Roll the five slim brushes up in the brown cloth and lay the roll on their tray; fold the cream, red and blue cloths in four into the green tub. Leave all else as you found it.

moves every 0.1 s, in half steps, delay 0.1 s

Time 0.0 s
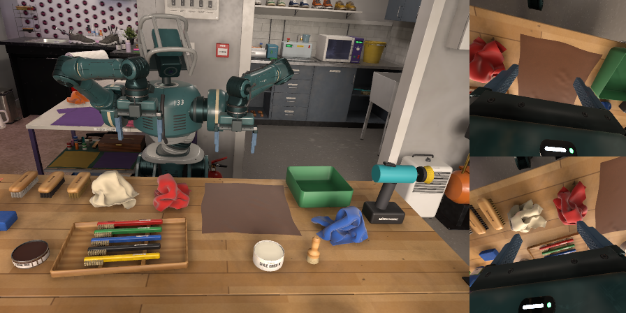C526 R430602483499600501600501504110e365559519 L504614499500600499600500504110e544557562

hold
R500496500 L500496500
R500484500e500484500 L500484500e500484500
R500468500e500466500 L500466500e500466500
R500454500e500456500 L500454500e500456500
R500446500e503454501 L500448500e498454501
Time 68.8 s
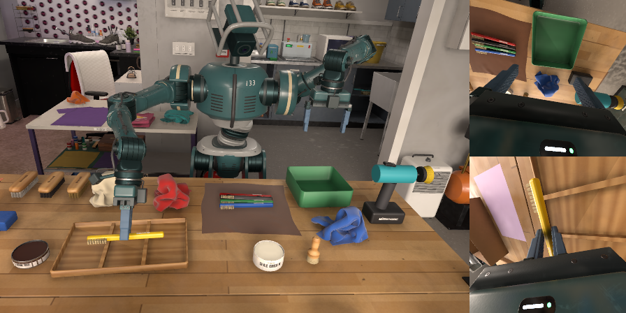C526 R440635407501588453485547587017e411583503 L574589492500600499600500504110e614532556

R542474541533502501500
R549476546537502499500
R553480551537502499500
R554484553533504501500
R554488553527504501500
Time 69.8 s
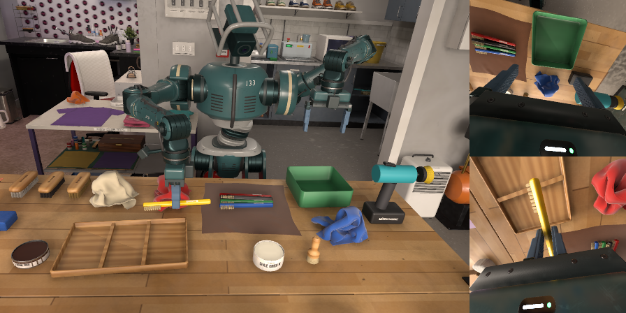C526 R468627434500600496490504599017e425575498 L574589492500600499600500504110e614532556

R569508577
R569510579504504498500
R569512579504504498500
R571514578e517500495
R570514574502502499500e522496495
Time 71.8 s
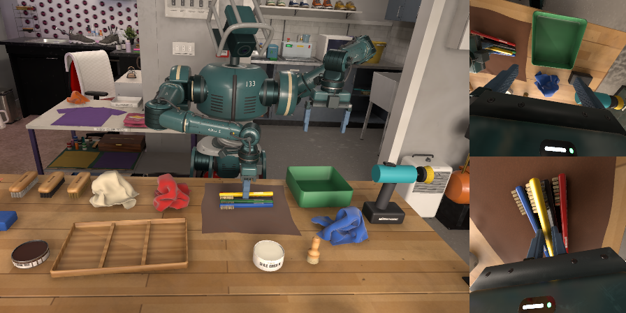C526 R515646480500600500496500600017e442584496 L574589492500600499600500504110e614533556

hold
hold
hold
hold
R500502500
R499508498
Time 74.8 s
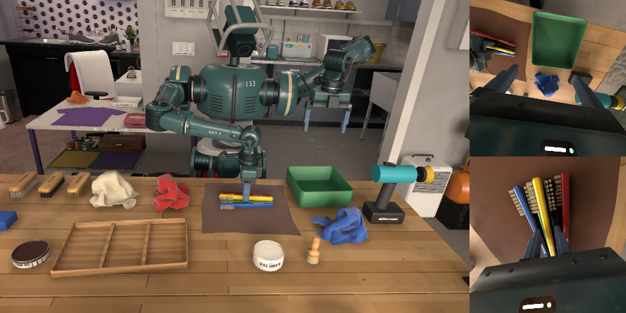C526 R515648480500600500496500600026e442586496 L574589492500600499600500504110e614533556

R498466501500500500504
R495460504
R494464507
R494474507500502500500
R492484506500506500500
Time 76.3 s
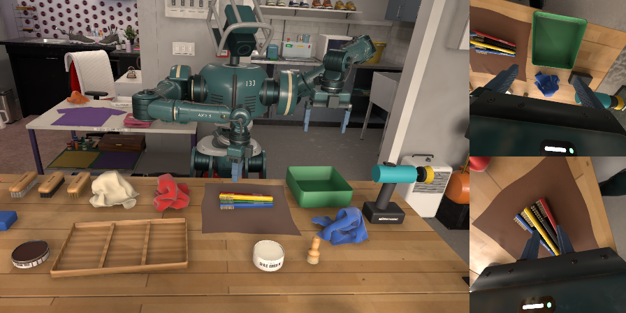C526 R507634488500600500532500595033e432578497 L574589492500600499600500504110e614533556

R478494519499534498500
R478496519500536500500
R478496520500536500500
R478496520502534499500
R478496519502534499500
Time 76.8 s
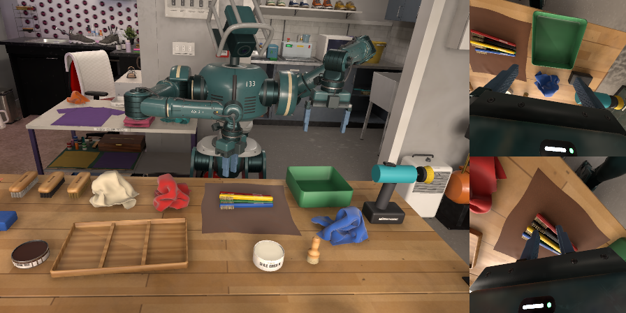C526 R500633493500600500561500579033e425577498 L574589492500600499600500504110e614533556

R478498519500534500503
R478498520500534500500
R478498520500534500500
R479500518501532502500
R480502515501530502500e481494506
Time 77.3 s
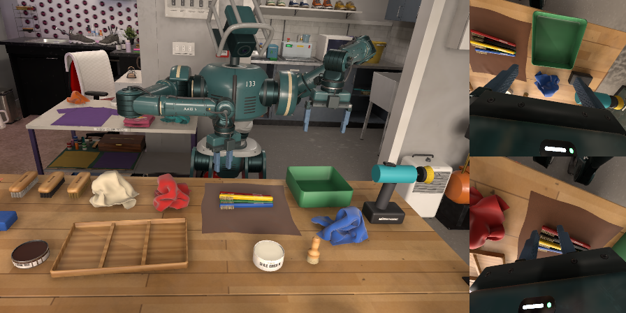C526 R494632499501600500583500555036e419577500 L574589492500600499600500504110e614533556

R480506515500530500500e477494508
R479510518500530500500
R479516518500532500500
R479520518502534499500
R480522515502532499500
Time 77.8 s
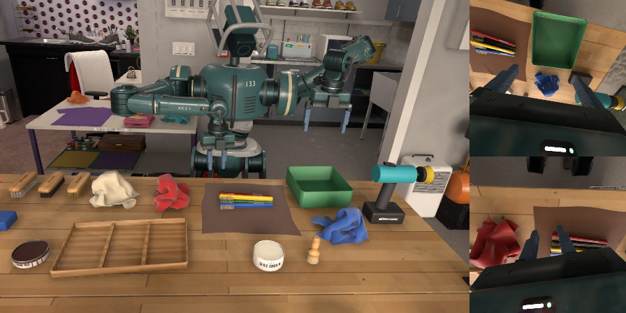C526 R489634503500600500596500528036e413577502 L574589492500600499600500504110e614533556

R482522514500528500500
R486518513500522500500
R489512509500516500500
R495506502
hold
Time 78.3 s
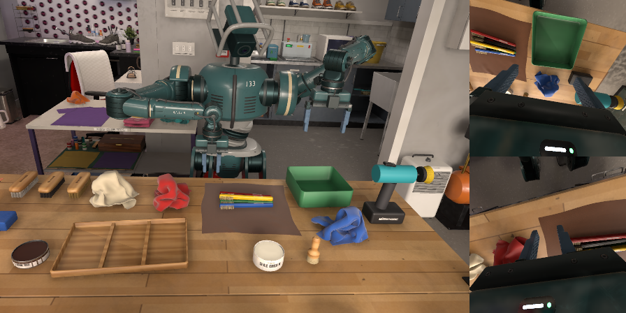C526 R484639507500600500600500504036e409580504 L574589492500600499600500504110e614533556

hold
hold
R500500500
L505500502500498500500
L515500504498494501500
L522498506498492501500
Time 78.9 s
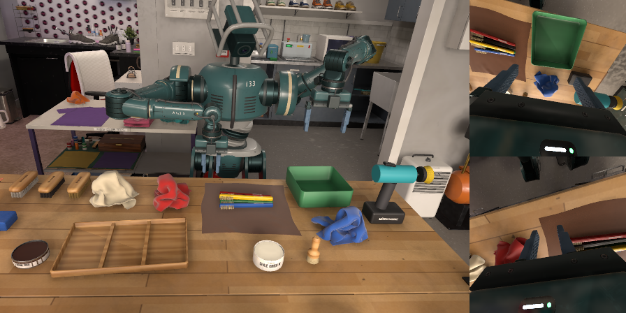C526 R484639507500600500600500504036e409580504 L575589492500600499600500505110e614533556

L528498509498488501500e510504524
L535500511498486501500e514506531
L540502515497484503500e520512535
L543504518497482503500e521516539
L546508521498480505500e523522542
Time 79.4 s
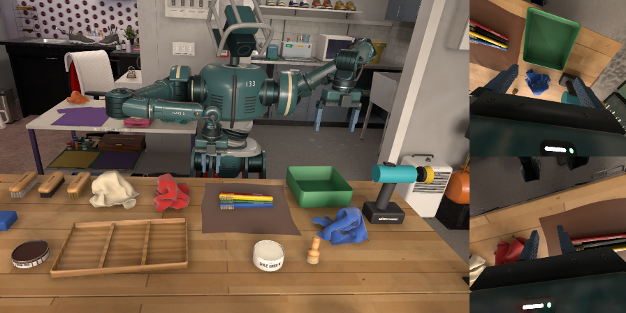C526 R484639507500600500600500504036e409580504 L584589495498600496598503518110e619535563

L545512524499478507500e526528543
L542516525497478508500e527534543
L538522527498478510500e527540543
L534528527501480513500e526548539
L524534524501482513500e526554534
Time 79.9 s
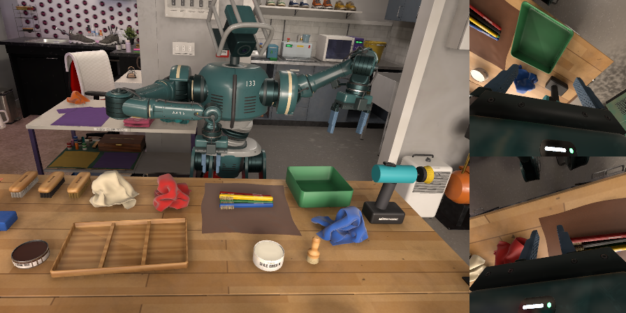C526 R484639507500600500600500504036e409580504 L596594502490599493592512538110e626544575

R500500500 L514538522502484514500e525560528
L504542520501486517500
L493546514503488516500e521568513
L478546510503492516500e516566502
L466544506505498515500e515566494
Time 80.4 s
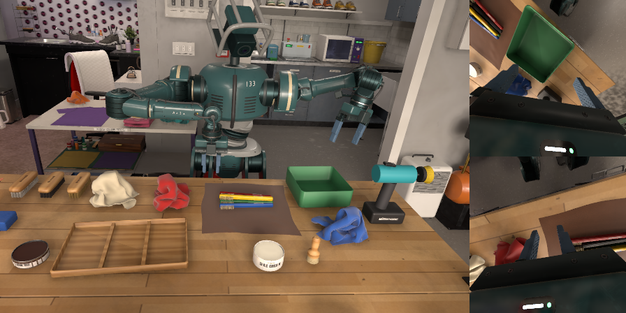C526 R484639507500600500600500504036e409580504 L597605507476597492583525550110e633562582

L454542500505502515500e513570479
L446540497505506515500e510566467
L438534494503508512500e504562459
L431528493503512507500
L425524494502516505500e495556439
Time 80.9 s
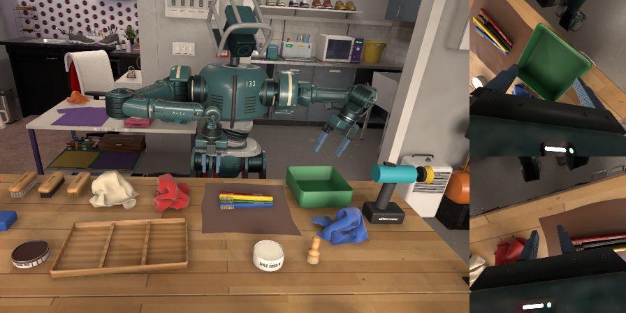C526 R484639507500600500600500504036e409580504 L583616507463593497582533547110e635580576

L425518494502518504500e495518443
L427510497500518500500e488508438
L428508501500520496500e486508434
L433508501499520492500e480500430
L441506504497520488500e480492435
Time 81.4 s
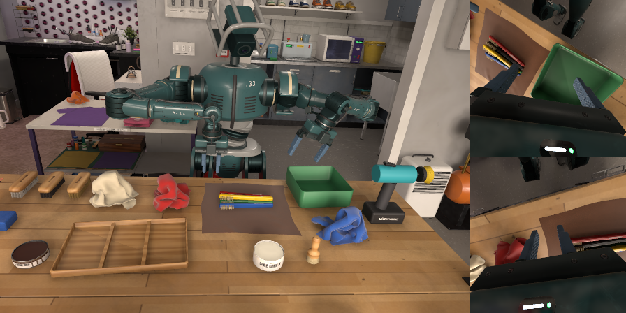C526 R484639507500600500600500504036e409580504 L563620506464593505589532533110e633588558

L450504505496518486500e481484441
L457502506496518486500e478478444
L464502507495516485500e478474449
L470502507495514483500e476470451
L476502506495512483500e475470458
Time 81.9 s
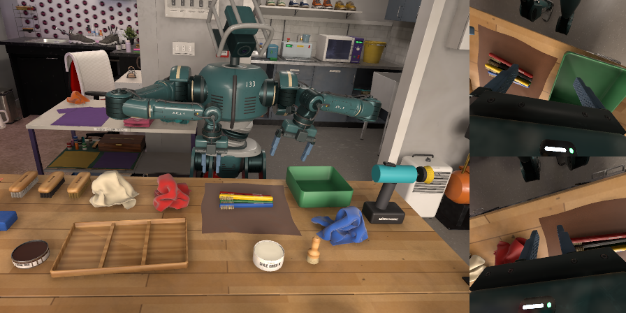C526 R484640507500600500600500504036e409580504 L550621507479598506597520516110e626583541

L483502505494512485500e480466469
L489502505494510485500e482468475
L493500503494508485500e481474476
L495500502496506486500e484478479
L496502502498504490500
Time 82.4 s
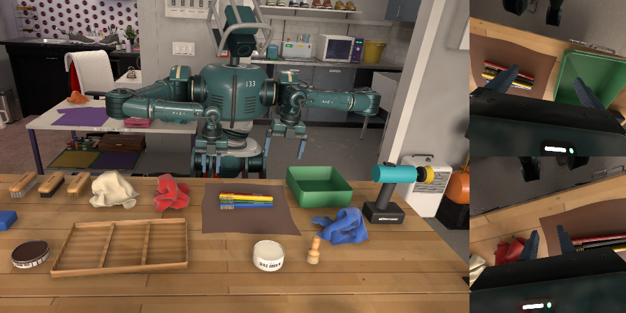C526 R484639507500600500600500504036e409580504 L546622509495600502600505506110e621575532

L500500500497504493500e492482492
L500500500498504495500
hold
L500500500
hold
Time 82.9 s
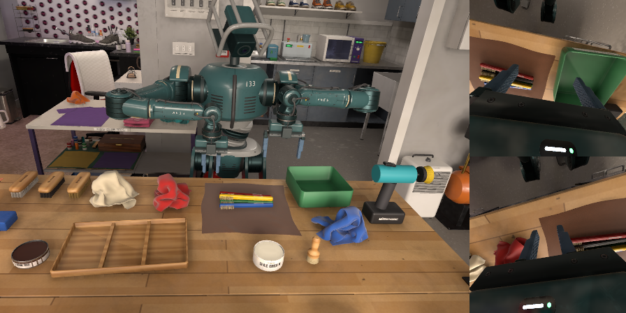C526 R484639507500600500600500504036e409580504 L546622509500600500600500503110e618571530

hold
L500506500500500500489
L501514502500500500479
L501520502
L501522502500500500480
L501524502
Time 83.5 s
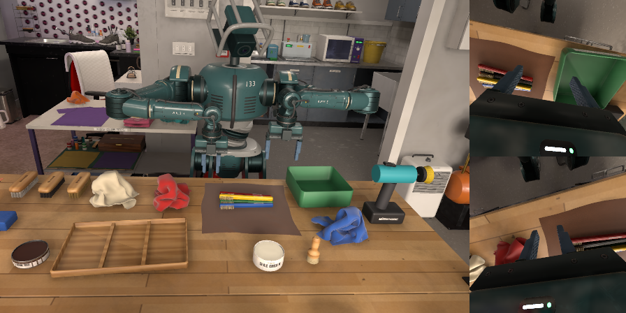C526 R484639507500600500600500504036e409580504 L546624509500600500600500503090e618573530

L501528502500498500487
L500528500
L501528502498500501487
L501528502
L501528502500500500488
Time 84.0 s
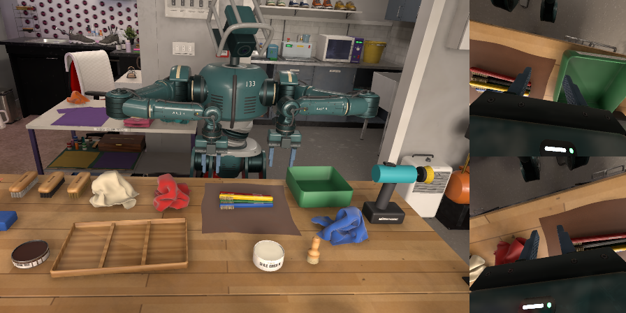C526 R484639507500600500600500504036e409580504 L546631509500600500600500504063e619576530

L501526502
L500522500500500500488
L500518500
L500512500e500498500
L500506500
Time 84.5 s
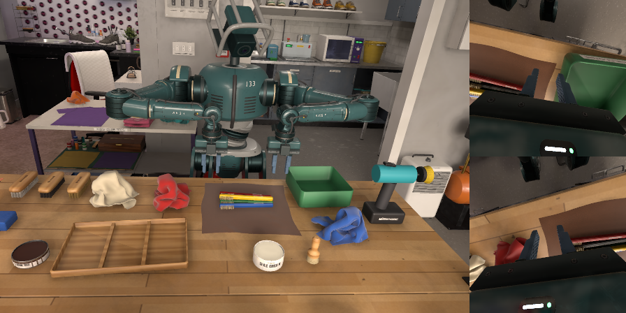C526 R484639507500600500600500504036e409580504 L546638510500600500600500504036e619580530

L500502500
hold
hold
R500510500 L500510500
R501522502 L500520500
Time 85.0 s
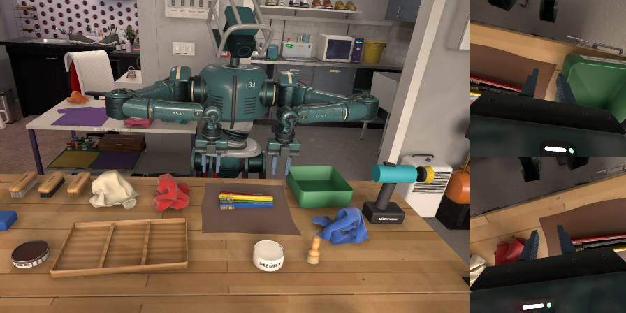C526 R484640507500600500600500504036e409580504 L546640510500600500600500504036e619579530

R501530502 L499528498
R501532502500502500500e504510498 L499530498e501508497
R500534500e500502500 L500532500e496514495
R500534500e506514499 L500532500
R500528500e504520500 L497528499
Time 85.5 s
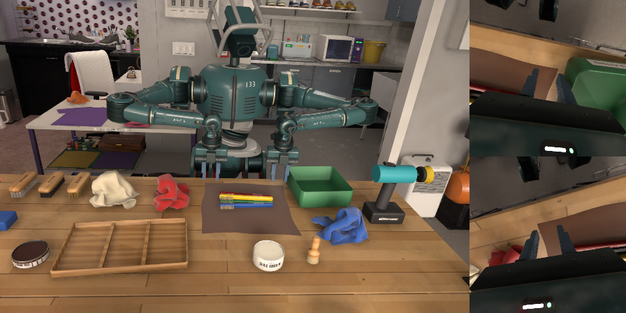C526 R484648507500600500600500503036e409583503 L546648509500600500600500504036e618582529

R501522502 L497520499
R501512502 L500512500
hold
R500500500
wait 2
R500502500 L500502500
R500504500 L500504500
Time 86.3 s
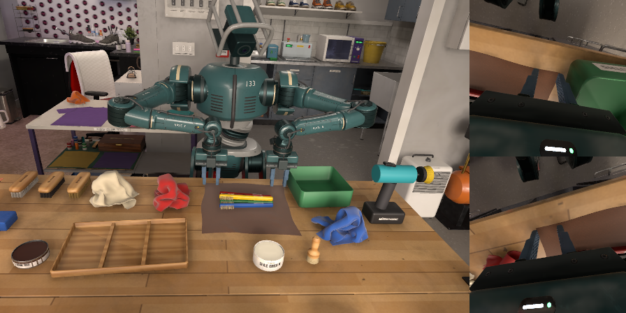C526 R484652508500600500600500503036e410586503 L546652509500600500600500504036e618584528

R500506500 L500506500
R500506500 L500506500
R500506500 L500506500
R500508500 L500506500
hold
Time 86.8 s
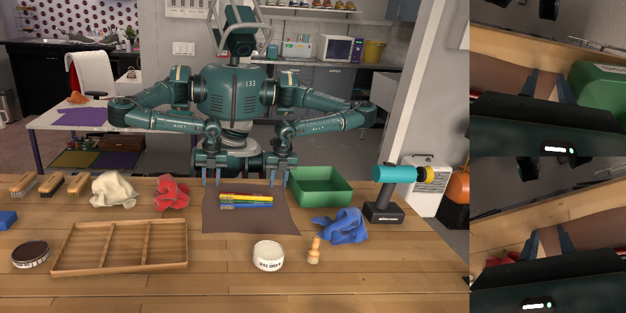C526 R484653508501600500600499503036e410587503 L546653509500600499600500504036e618585528

R500506500
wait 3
R500504500501500502496 L498506501502500499496
R502504499
R504506498500500500492 L498504501502500499496
R502506499 L496504502
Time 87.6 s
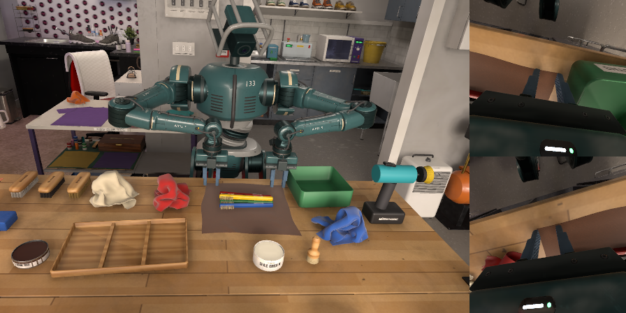C526 R485653508500600500600500503029e410587503 L546653509500600500600500504029e617585528

R502506499499500503496 L496506500500500500497
R504506500
R504506500500500500497 L498506501500500500496
L496504502
R503504501500500500496 L496506500502500499496
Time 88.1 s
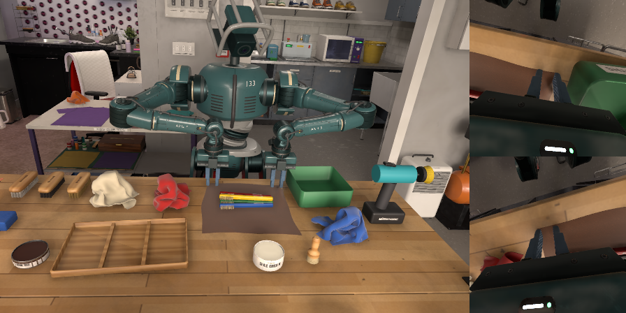C526 R486653508500600500600500503022e411587503 L545653509500600499600500504022e617585527

R504506500 L496506500
R504506500501500502496 L496504502500500500495
R504506500 L496504502
R504506498500500500496 L496506500502502499497
R504506498 L496506500
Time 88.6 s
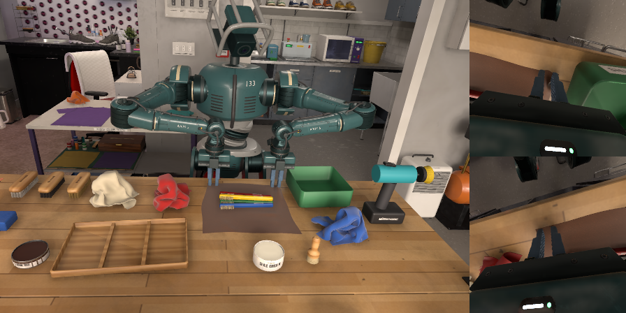C526 R487653508500600500600500503011e412587502 L544653509500600499600500504012e616585526

R502504499500500500497 L496506500500500500497
R504506500 L496506502
R504506500501500502497 L496506502502500499497
R504506500 L496504502
R504506498 L496506502
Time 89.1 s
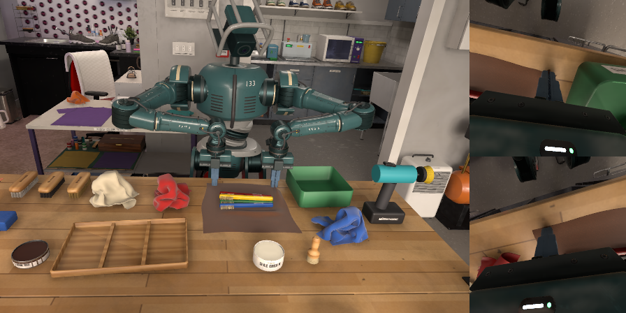C526 R488653508500600500600500503000e413587502 L543653509501600500600499503002e615585525

R504506500 L496506500
hold
R502504499 L498506501
hold
R502506499
hold
R500506500
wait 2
R500500500500500500506
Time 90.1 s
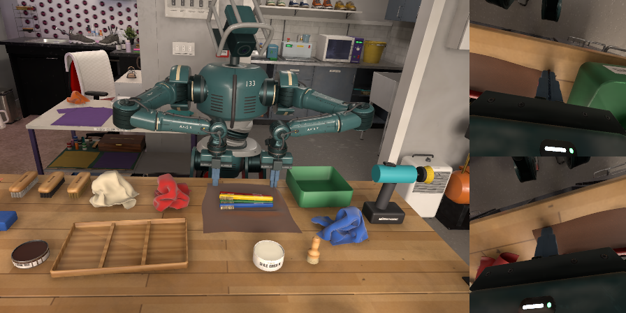C526 R489653508500600500600500503000e414587501 L542653509501600500600499503002e614585524

R500498500500500500508
R502496499
R502494499499498498514
R502494499
R502498499500500500519
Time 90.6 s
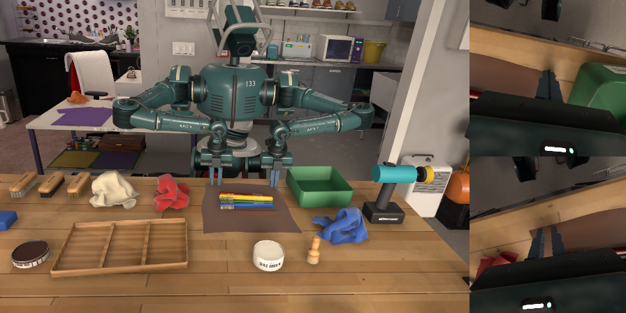C526 R489652508500600500600500504015e414587501 L542653509501600500600499503002e614585524

R504500498
R504500498500500500519
R503500501
hold
hold
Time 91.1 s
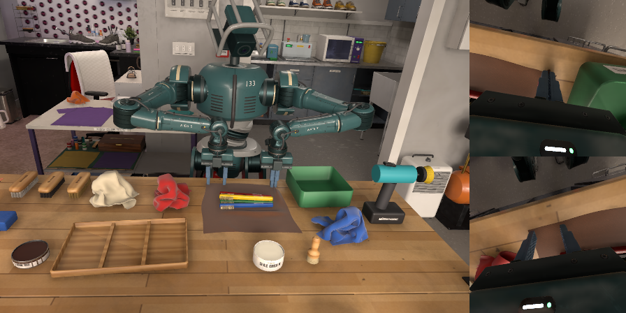C526 R490652508500600500600500504048e415587501 L542653509501600500600499503002e614585524

hold
R500506500
R500510500
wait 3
R499504498
R499506498
R499508498
R499510498
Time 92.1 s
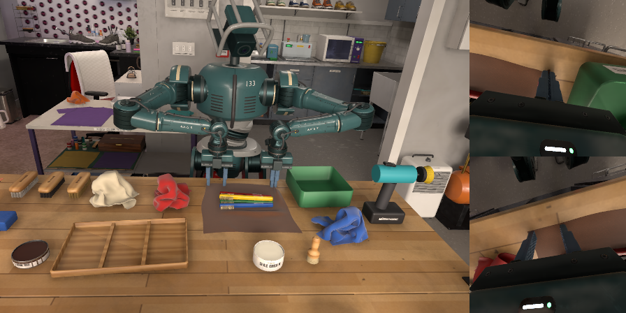C526 R490653508501600500600499504048e415588501 L542653509501600500600499503002e614585524

hold
R499508498
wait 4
R502508499500500500497
hold
R502508499501500502495
R502508499
R502508499500500500497
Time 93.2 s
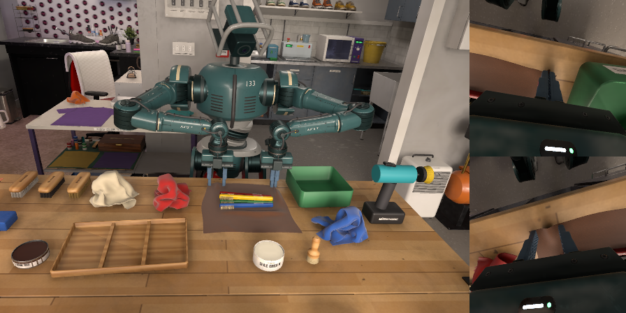C526 R490653508500600500600500504041e415588501 L542653509501600500600499503002e614585524

R504508498
R502508499500502500497
R504508500
R504508500501500502496
hold
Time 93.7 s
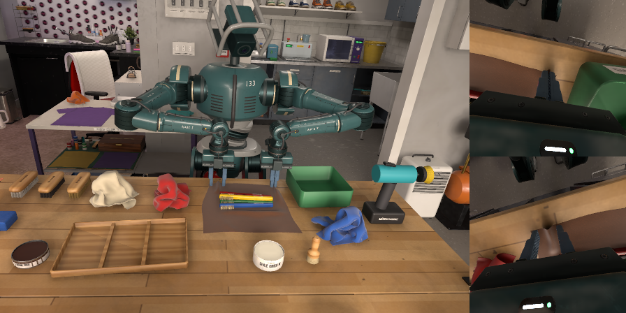C526 R491653508501600500600499503035e416588501 L542653509501600500600499503002e614585524

R502508499500500500497
hold
R502508499500500500496
hold
R503508501501500502497
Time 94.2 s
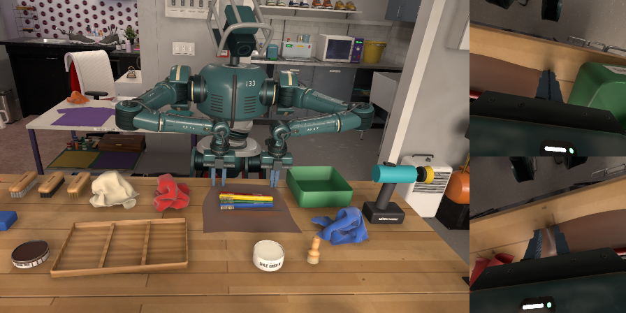C526 R492653508501600500600499504024e417588501 L542653509501600500600499503002e614585524

R504508500
R504508500500500500496
hold
R502508499500500500497
hold
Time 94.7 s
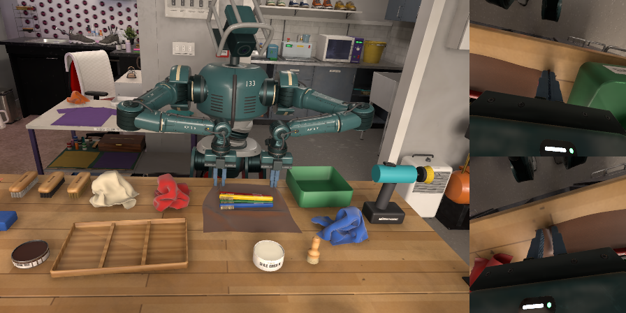C526 R492653508500600499600500504017e418588500 L542653509501600500600499503002e614585524

R503508501503500501496
R504508500
R504508500500500500497
hold
R502508499500500500497
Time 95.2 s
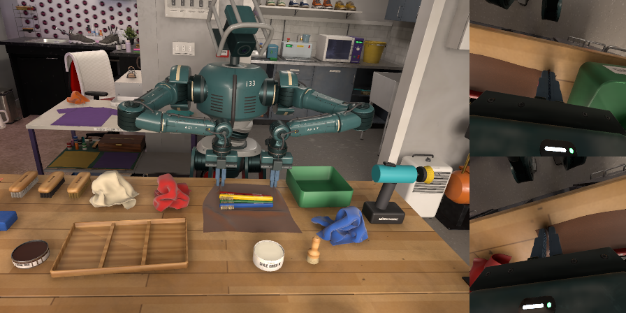C526 R493653508500600500600500504007e419588500 L542653509501600500600499503002e614585524

hold
R503508501
R504508500
hold
hold
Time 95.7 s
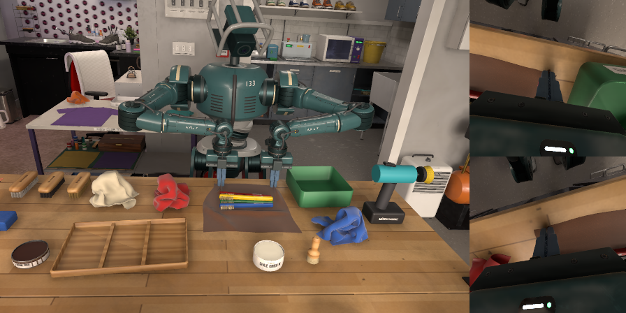C526 R494653508500600500600500504002e419588500 L542653509501600500600499503002e614585524

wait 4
R501502497 L500500500501500502500
R500494496 L501492497
R499486494 L500486496
R498480495 L499480494
R499480494 L499480492
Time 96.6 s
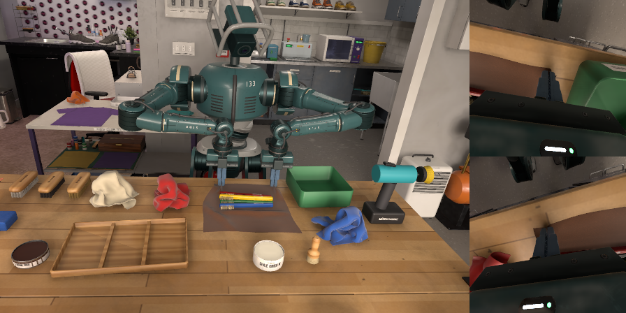C526 R494651507500600500600500504002e419588500 L542651508500600500600500503002e615585525

R500480491 L499480492
R500480491503500501500 L500480491
R500480489 L501480488503500501500
R501480487503500501500 L500482485504500500500
R501480482504500500500 L502482484504500500500
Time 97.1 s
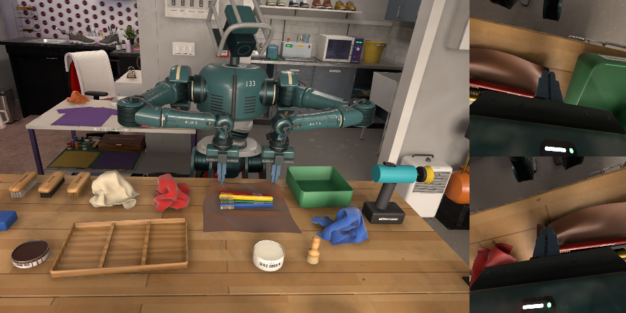C526 R494646505500600501600500504002e419585500 L542645506500600501600500503002e614582524

R501482482506500499500 L501480482504500500500
R501482482506500499500 L500480480506498499500
R500482480506500499500 L500482480506500499500
R499482478507500501500 L502484479507500501500
R500484480507500501500 L500484480507500501500
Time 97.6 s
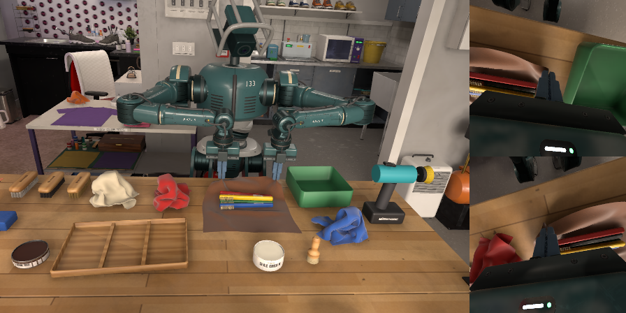C526 R494640500500600506600500504002e419583500 L542640501500600506600500504002e613580523

R503486481506500499500 L500486480506500499500
R500488480506500499500 L500488480506500499500
R500490480506500499500 L500490480506500499500
R502490479507500501500 L500492480507500501500
R502490479507500501500 L501492478507500501500
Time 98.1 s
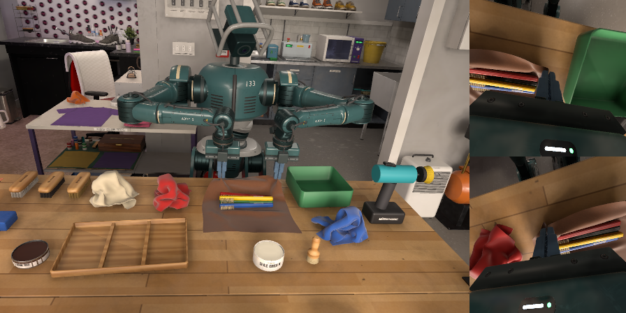C526 R494637494500599513600500504002e420582499 L542636495499599513600500504002e611579521

R501490478506500499500 L501492478508500499500
R499492478506500499500 L501490478508500499500
R499492478507500501500 L499490478507500501500
R501492478507500501500 L502492479507500501500
R502492479507500501500 L500494480506500499500e484492488
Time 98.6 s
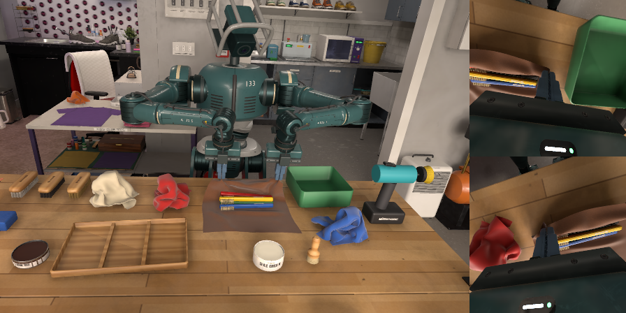C526 R494634488499598520600500504002e423582498 L542633489499598520600500504002e607578518

R500494480506500499500 L500494480506500499500
R499496483506500499500 L501494482506500499500
R501496487506500499500 L502496484504500500500
R501496488504500500500 L501496487504500500500
R500496489503500501500 L500496491
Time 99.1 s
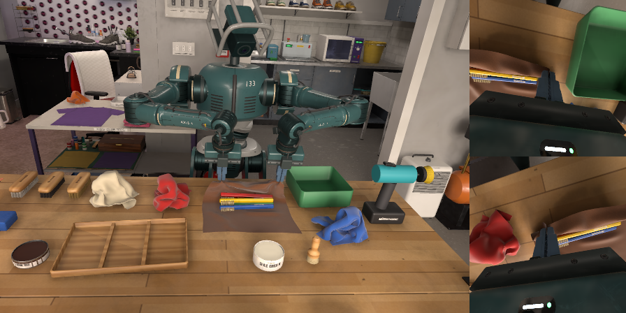C526 R495633484499597526600500504002e426582498 L542632485499597526600500504002e604578515

R499498494
L499500498
hold
hold
hold
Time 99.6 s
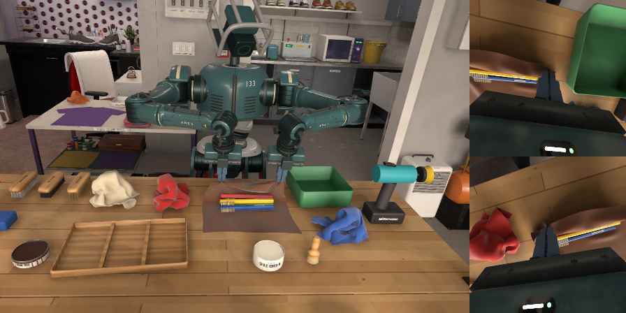C526 R495632482499596527600500504002e427582497 L543631483499596527600500504002e603578514

hold
hold
hold
hold
hold
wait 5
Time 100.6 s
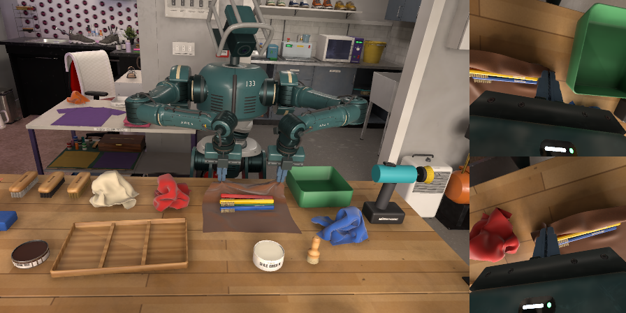C526 R495632482499596527600500504002e427582497 L543631483499596527600500504002e603578514

hold
R499500494502500499500 L501502493503500501500
R499502487504500500500 L501504488504500500500
R499506483506502499500 L502506484506500499500
R499506478508502499500e515498495 L501506482509500500500
